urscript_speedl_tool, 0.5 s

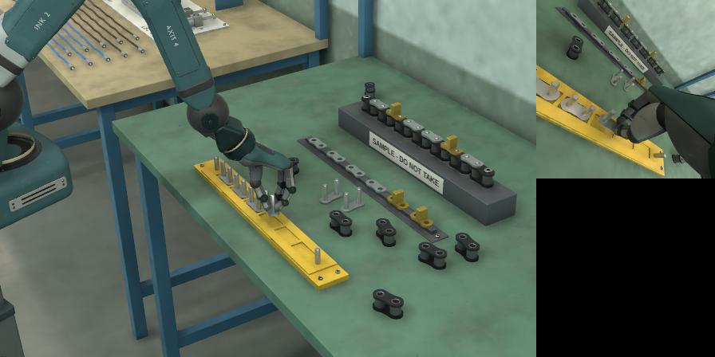R -35 889 1447, 1 99 -11, 95 3 31, 2, tips 15 37 124, 21 55 125, 4 54 125. Base. Camera 950, -2 50 87, 100 5 0

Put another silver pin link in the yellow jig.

speedl(in_tool([0.001, 0.001, 0.006, 0.00, 0.00, 0.00]), a=5)
rq_move(255)
set_thumb([0.000, 0.000, 0.000])
set_index([0.000, 0.000, 0.000])
set_middle([0.000, 0.000, 0.000])
set_base([0.000, 0.000, 0.000])
